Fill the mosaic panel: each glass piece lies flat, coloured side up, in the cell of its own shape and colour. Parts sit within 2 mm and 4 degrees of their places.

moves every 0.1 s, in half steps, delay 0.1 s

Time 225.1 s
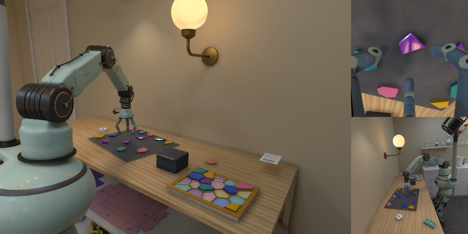C513 R429602577499600499582501558072t500456646i538522646m462522647e420490504

R498532502
R500514500
R500506500502500500500
hold
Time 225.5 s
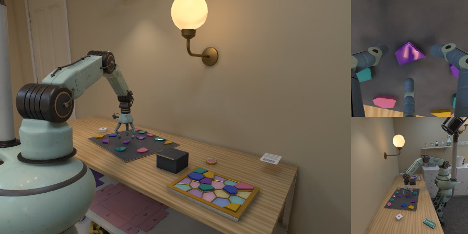C513 R429608578499600500582501558072t500456646i538522646m462522647e420496507

hold
R500508498t500505500i496497500m504498500
R501518496
R501524496m504498500
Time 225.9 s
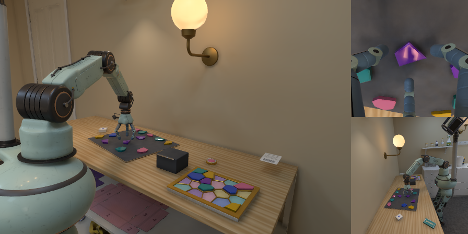C513 R429609577499600500582501558068t500458646i537521646m463521647e420496507

R500524498t500504500i496498500m504498500
R500520500t500504500i496498500m504498500
R500518500t500504500i496498500m504498500
R500512500t500504500i496498500m504498500
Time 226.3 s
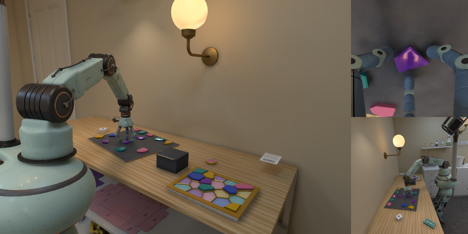C513 R429614577499600500582501558058t500464646i532518646m467519647e420499508

R500504500500498500500t500504500i496498500m504498500
Rt500504500i496498500m504498500
Rt500504500i496498500m504498500
Rt500504500i496498500m504497500
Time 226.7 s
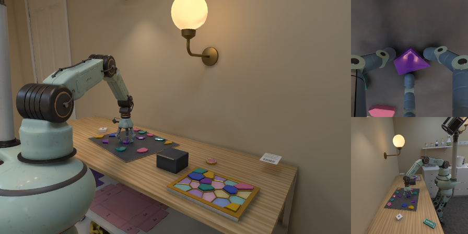C513 R429615577499600500581501559048t500468646i528516646m472516647e420500508

Rt500504500i496498500m504497500
Rt500504500i496498500m504497500
Rt500504500i497498500m504498500
Rt500504500i496498500m504498500
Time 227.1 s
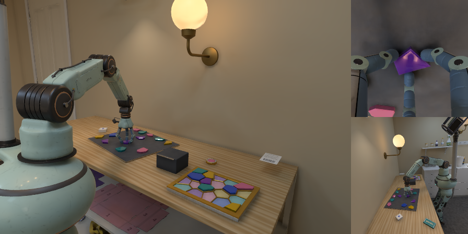C513 R429615577499600500581501559039t500473646i524514646m476514647e420500508

Rt500501499i498499499m503499499
Rt500504498i494496497m507496497
R500500500t500507497i490494496m510494495
hold
hold
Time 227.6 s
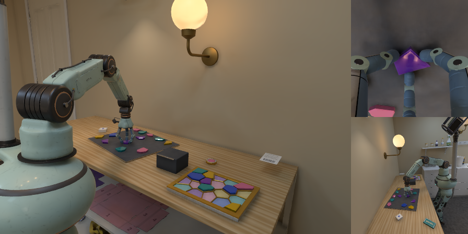C513 R429615577499600500581501559036t500474646i523513646m478513646e420500508

R500480500t500508497
R500454500i491495496m510494496
R505426497
R512408488500496502500
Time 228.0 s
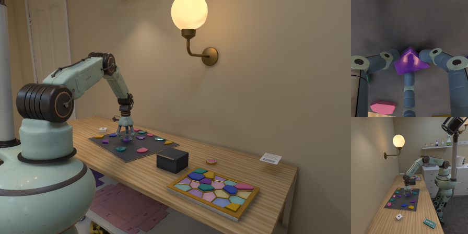C513 R429608577499600500581501559035t500474646i522513646m478512646e420493506

R540416464500490502500
R568444440500484502500
R587470427502480502500
R591492421502478502500
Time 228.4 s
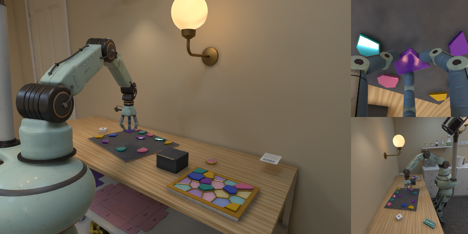C513 R440593568498600501575501566035t500474646i522513646m478512646e427478496

R594500420502476502500
R596500420502476502500
R594500418502478502500
R594500418502478502500
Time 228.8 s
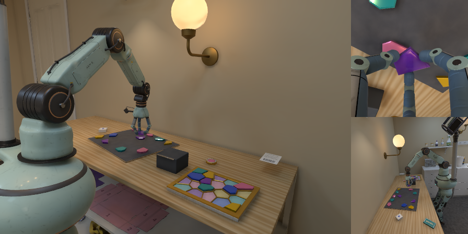C513 R461592550495600503563501578035t500474646i522513646m478512646e438472487

R594500420502476502500
R594500420502476500500
R594502418502478500500
R592500419502478502500
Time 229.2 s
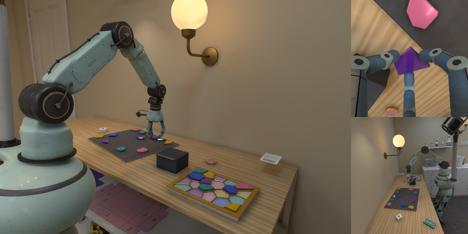C513 R479592534493600504550500587035t500474646i522513646m478512646e447470480

R594500420502476502500
R593500422504476501500
R594500420504478501500
R594500418502478500500
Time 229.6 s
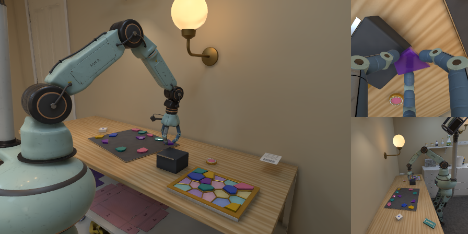C513 R502593514490599506532497595035t500474646i522513646m478512646e461471468

R594500418504476501500
R594500420504476501500
R594502420504478501500
R594500420504478499500
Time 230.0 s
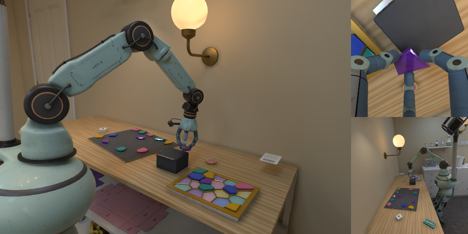C513 R523593496488599507515495599035t500474646i522513646m478512646e473476458

R594500420504478499500
R594504420502480500500
R589516423502486500500
R582528430502490498500
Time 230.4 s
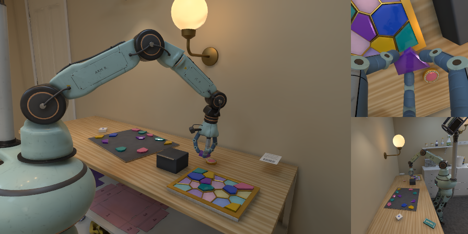C513 R541593480486599508501492600035t500474646i522513646m478512646e481483451

R559542449m509493496
R538552467
R516544486
R505528497
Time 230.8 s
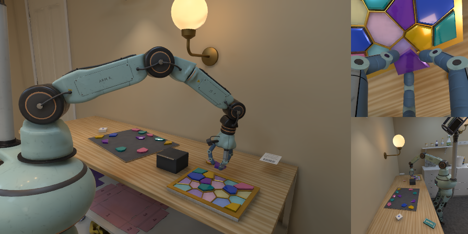C513 R555602469486599509496490599035t500474646i522513646m477512646e490497444

R500514500
R500506500
hold
hold
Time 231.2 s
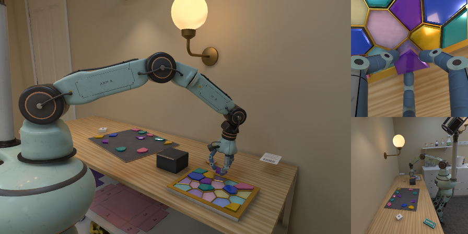C513 R555606468487599509496491599035t500474646i522513646m477512646e491500444

R500510500498498500500
R500520502498496500500
R500524502
R500520500
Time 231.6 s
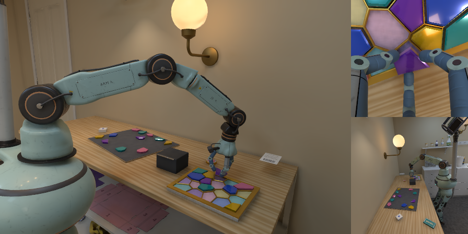C513 R555609468486599508494491599035t500474646i522513646m477512646e491502445

R500512500
hold
R500500500
hold
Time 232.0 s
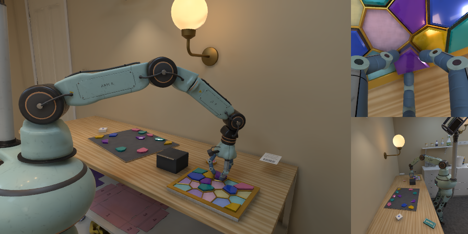C513 R555611468487599508494491599035t500474646i522513646m477512646e492503445

R500500500500498502500t500506498i494496498m507496497
R500502498498498502500t500502499i498499499m503499499
Rt500499500i501501500m499500500
R500502500t500497500i503502500m497501500
Rt500495500i504502500m496502500
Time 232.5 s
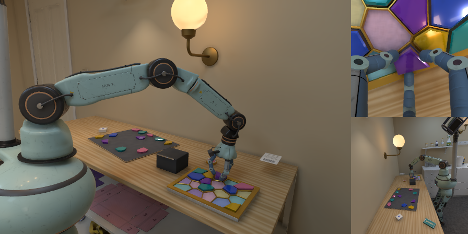C513 R555611468486599507494492600037t500473646i522513646m476513646e492504445

R500494500t500482500i515509500m484509500
R500482500t500472500i524514500m476515500
R497466504t500470500i527516500m474516500
R492452513500498500500i520511500m482512500
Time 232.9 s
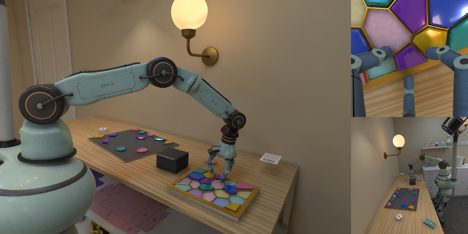C513 R555609468486599507494492600078t500451646i539523647m459522647e491501445

R478442539500492498500t500491500
R461444569500488498500
R447462593501484496500
R441486602503482496500
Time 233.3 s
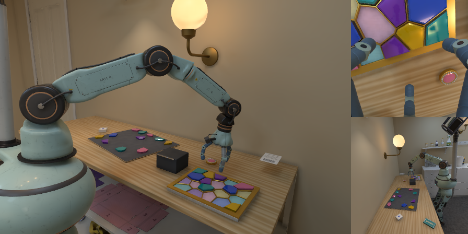C513 R551598476487599506488492599108t500437646i554531646m446531647e487493449

R438496608503480496500
R438500608501480496500
R438500608501480494500
R439500606503482494500
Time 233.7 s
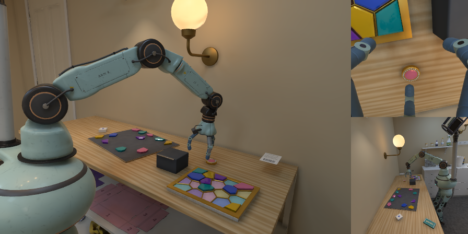C513 R537596500490599505474492596109t500437646i554531646m446531647e478488462

R438498608503482496500
R438500608501480496500
R438500608501480494500
R438500608501480494500
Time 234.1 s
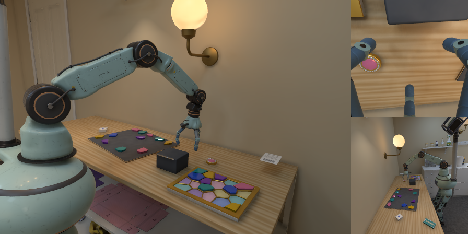C513 R524596523493600505460493591109t500437646i554531646m446531647e470488474

R438500608501480494500
R439500606501482494500
R439502606501482494500
R438506608501480494500
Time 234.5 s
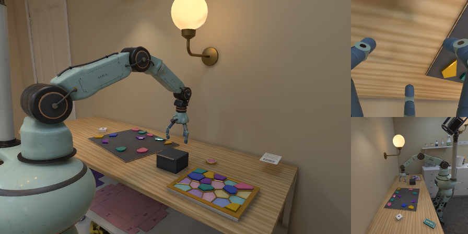C513 R510596547497600504446495584109t500437646i554531646m446531647e462493486

R443520602501482494500
R449532593501484496500
R461546569500488498500
R475552543500494498500
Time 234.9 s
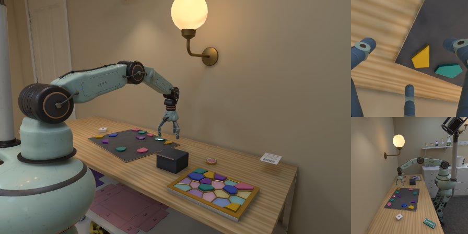C513 R497600569500600503435498576109t500437646i554531646m446531647e454509497

R489542520
R496530510
R500514502
hold
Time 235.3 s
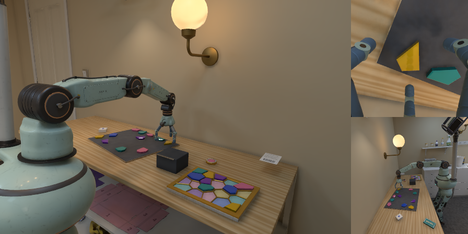C513 R494610575501600503433499574109t500437646i554531646m446531647e452522501

hold
hold
R502510500500498500500t500509500i494497500m505497500
R500520500t500515500i489494500m510494500
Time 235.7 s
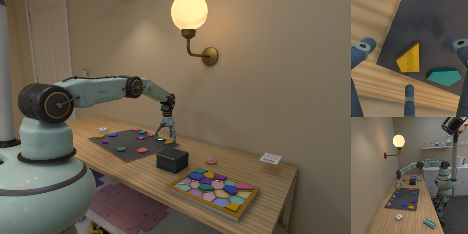C513 R494610575501600503433498574109t500437646i554531646m446531647e452522501

R500524500i489494500m510494500
R500518498500500498500t500507500i489494500m510494500
R496512487i495497500m504498500
R490504474t500501500i496497500m504498500
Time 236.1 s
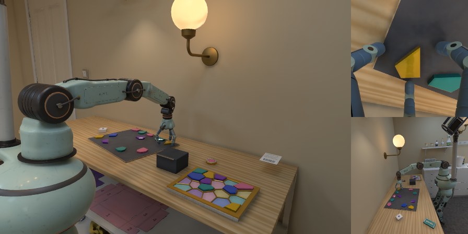C513 R494614575502600503432499573084t500451646i543525646m456526647e452525501

R489498466t500499500i499499500m501499500
R491496468t500503500i495497500m506497500
R498482488500506502500t500506500i491495499m509495499
R505468509498516502500t500508499i491495498m510494498
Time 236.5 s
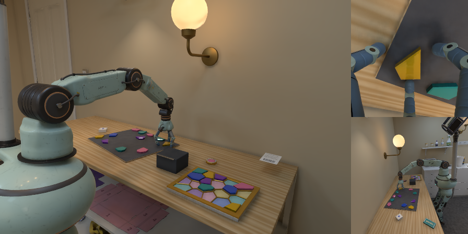C513 R492614569502600503432499573079t500452647i540523646m459524647e452512499

R511470522495526503500t500501500i502501500m499500500
R510484524495532503500
R506494513498522502500
R501498504
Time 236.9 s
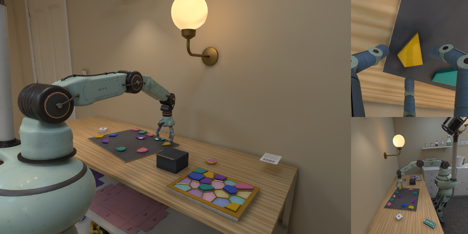C513 R494609573500600501448500586071t500456646i537521646m462522646e452519500

hold
hold
R500514502498502500500t500505500i496498500m504498500
R500528502
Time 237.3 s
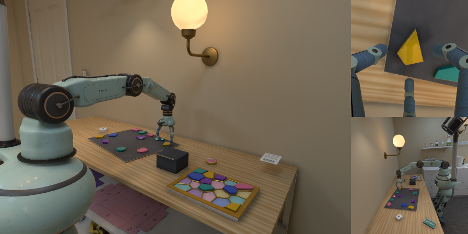C513 R494609573500600501449500586073t500455647i538522646m461522647e452522501

R500532502500502500500t500505500i496498500m504498500
R500526502t500505500i496498500m504498500
R500516500t500505500i496498500m504497500
Rt500505500i496498500m504497500
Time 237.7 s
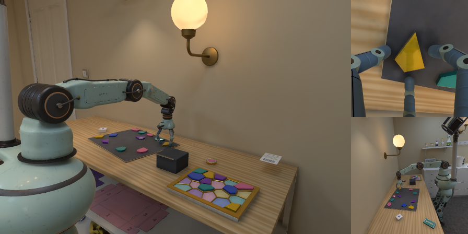C513 R493615573500600500451500587064t500461647i535520646m465520647e452527501

Rt500505500i496498500m505497500
Rt500505500i496498500m505498500
Rt500505500i496498500m505498500
Rt500505500i496498500m505498500
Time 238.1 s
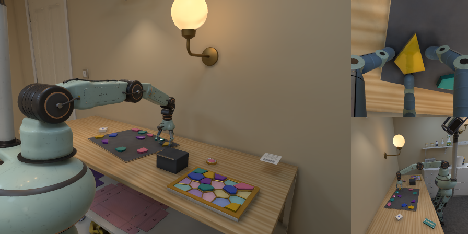C513 R493615573500600500451500587052t500467647i530518646m470517647e452527501

Rt500505500i496498500m504497500
Rt500505500i496498500m504497500
Rt500505500i496498500m504497500
Rt500499500i496497500m500499500
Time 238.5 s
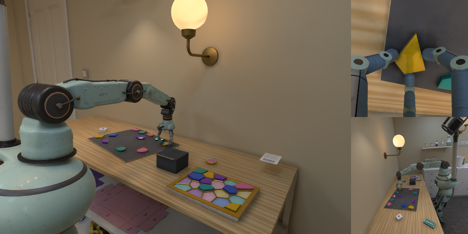C513 R493615573500600500451500587042t500472647i526515646m475515647e452527501

Rt500503499i498498499m503498498
Rt500506498i494496498m508495497
Rt500508497i494496497m510495496
Rm509495497
Ri493496497
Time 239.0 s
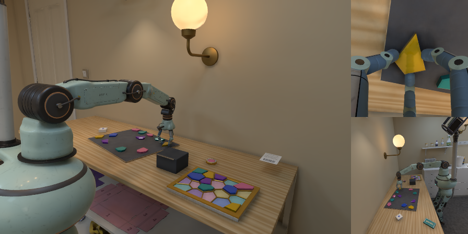C513 R493615573500600500451500587039t500473647i524514646m476515646e452527501

Rm507494497
hold
hold
R500480500
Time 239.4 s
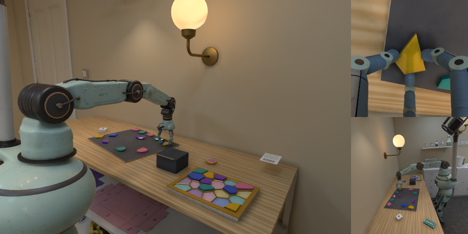C513 R493615573500600500451500587039t500473646i524514646m476515646e452527501

R503454496500502500500
R511428482500510500500
R522418463500524500500
R537432435502546500500t500508497i492495497m509493496
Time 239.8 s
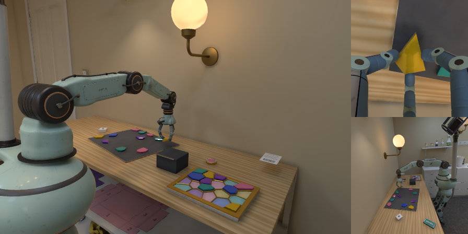C513 R495604570501600500456500590039t500473646i524514646m476514646e452517500

R550460413504564503500t500509497i491495497m510492496
R554484405504570503500i490494497m511492496
R553496407502574502500
R553498409502574502500
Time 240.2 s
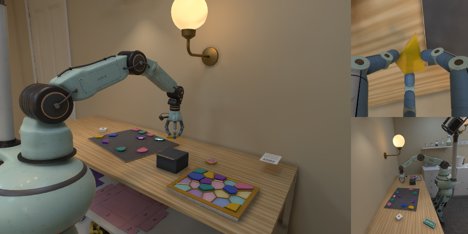C513 R507597549500600503510497599039t500474646i524514646m476514646e459493488

R553500407502574502500i491494496
R553500407504574503500
R553500409504574503500
R555500408501574504500
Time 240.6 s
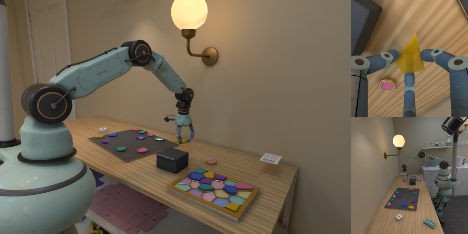C513 R519596529501600506562495578039t500473646i524514646m476514647e466485477

R553500407503574507500
R553500409503572505500
R553498409501572504500
R553500409501574506500
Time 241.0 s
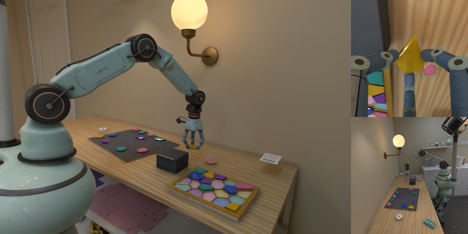C513 R531596509500600508595498532039t500473646i524514646m476514647e472482466

R553500409503574507500
R553502407503572505500
R553500407503572507500
R553500409503574507500
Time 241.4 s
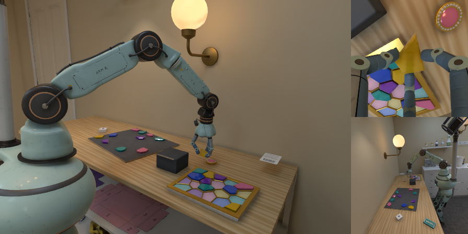C513 R542597491500600510599502483039t500473646i524514646m476514647e477482457

R553500409503574507500
R553500409503572509500t500510497m510491496
R553500409503572509500
R553500409503572509500
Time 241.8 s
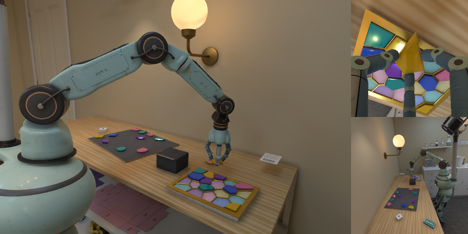C513 R554597471500599513574509433039t500473647i524514646m476514647e483484446

R553502407503572509500
R553508407503570509500
R553516409503564509500
R547526422501544506500
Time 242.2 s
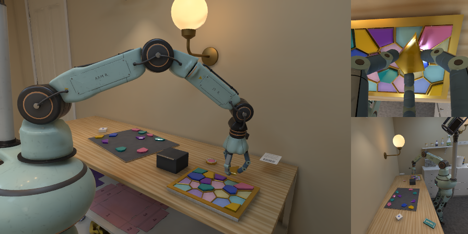C513 R565598450500599515528515405039t500473647i523514646m475513647e490491434

R535534443502526502500
R519534469500512500500
R508528485t500507497i495496498m507494497
R503514496
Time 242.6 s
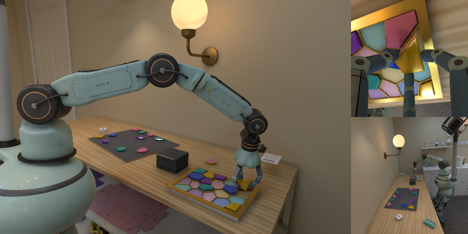C513 R572606439500599516510516402039t500473647i523514646m475513647e495503426

hold
R500500502500500500500
hold
hold
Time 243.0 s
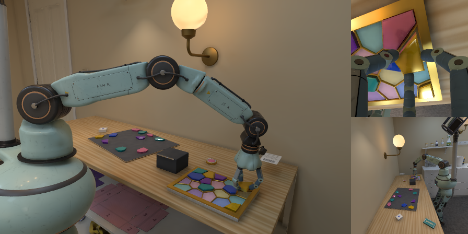C513 R572606439500599516510516402039t500473646i524514646m475513647e495503426

R502508500500498500500
R504520501500496500500
R502524500502496500500
R500520500
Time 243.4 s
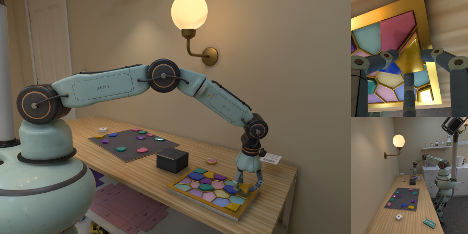C513 R572609439500599516512516402039t500473646i524514646m475513647e496505426

R500510498500500500500
hold
R500502500
hold
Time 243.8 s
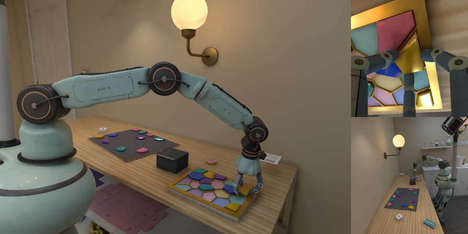C513 R572611439499599516512516402039t500473646i524514646m475513647e496508426

R500500500
Ri496495498m508495497
R500500500t500504499i498498499m504497499
R500502500t500501500i499500500m500499500
R500502500498498500500t500498500i501501500m498501500
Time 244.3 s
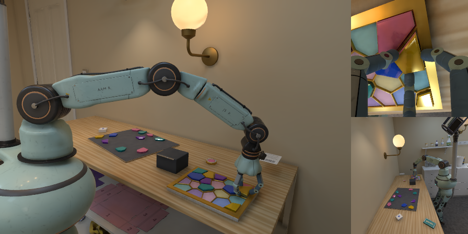C513 R572611439499599516512516402039t500473646i524514646m476514647e496508426

R500502500t500496500i503502500m496502500
R500498500500500500500t500489500i510505500m491505500
R500490500t500481499i516509500m484509499
R500474500t500484500m487508500
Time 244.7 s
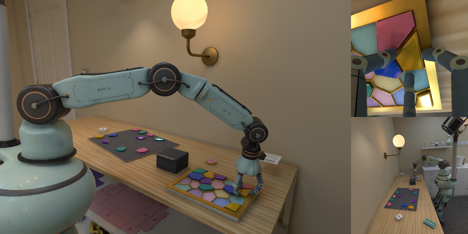C513 R572611439499599516513516402048t500468647i527516646m472516647e496508426

R500456500
R491438509500498500500t500497500m497502500
R474424524498496500500
R450432545498494500500
